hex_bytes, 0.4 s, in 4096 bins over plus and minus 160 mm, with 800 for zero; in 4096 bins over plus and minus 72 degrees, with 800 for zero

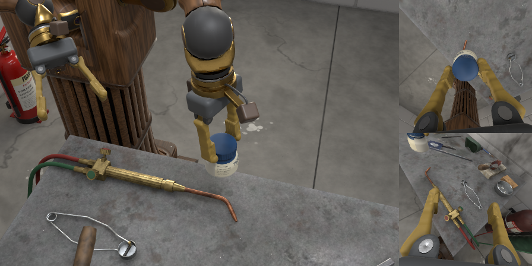R -244 569 602, 40 50 -77, -89 0 -46, 100. L 32 564 498, 11 99 -10, -65 0 -76, 49. Camera 761, -1 74 68, 100 1 0

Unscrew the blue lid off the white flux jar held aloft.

8177089F496E9F67920003CFAAD6F17E98068839C2
